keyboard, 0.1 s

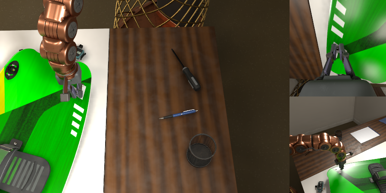R -239 1007 534, 5 100 -8, -100 4 -7, 8. Camera 1082, -1 89 46, 100 1 0

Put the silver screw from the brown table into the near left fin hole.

> f2 x8
